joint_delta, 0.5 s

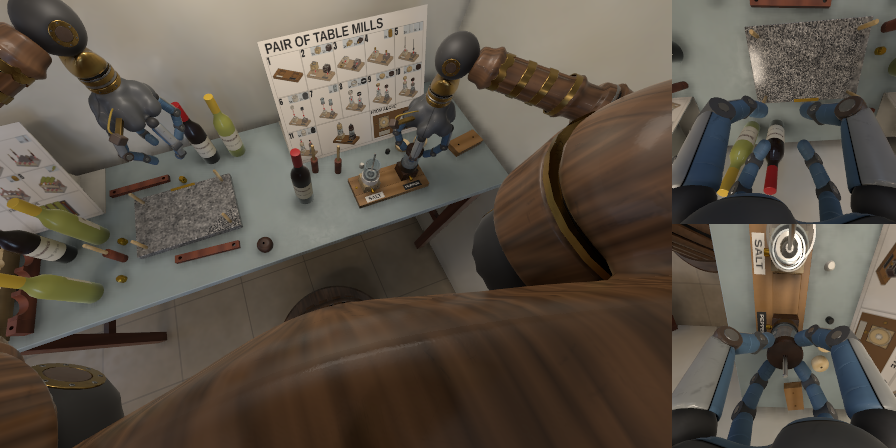R joints 86 78 -96 129 76 -93 86, 483 -421 1005, 0 0 -100, 74 -67 0, 47, tips 0 -32 179, 34 0 178, 0 35 178, -33 0 179. L joints 53 83 -84 109 85 -98 7, 651 251 1100, 0 0 -100, -66 75 0, 68, tips 0 44 179, 44 0 179, 0 -44 179, -44 0 179. Torso joints 402. Base. Camera 91 -21 1622, 36 -13 -92, -34 -94 0

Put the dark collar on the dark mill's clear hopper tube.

R501499500501499500500502t500498500i502500500m500502500r498500500 L500500500499500500500500t500500500i500500500m500500500r500500500 B500500500
